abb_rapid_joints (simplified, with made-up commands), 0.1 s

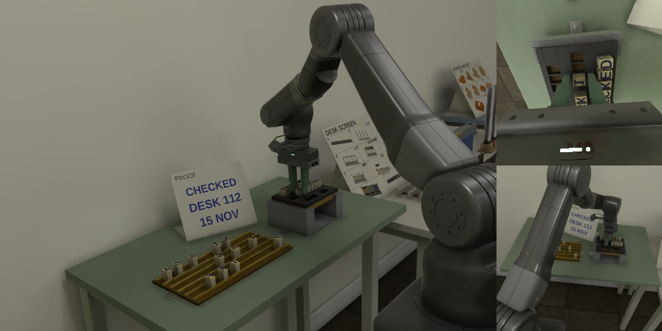R joints 21 59 60 0 61 -110, 631 -287 107, 0 0 -100, 100 -1 0, 27. Torso joints 504. Base. Camera -202 784 609, 66 -69 -30, -73 -68 -6
MoveAbsJ [20.7,58.8,60.0,-0.2,61.2,-110.3], v10, fine, tool0;
g_MoveTo 26.8;
Set_torso [503.5];
Set_base [0.0,0.0,0.0];

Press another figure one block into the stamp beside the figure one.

MoveAbsJ [20.5,57.5,59.8,-0.2,62.7,-110.1], v80, fine, tool0;
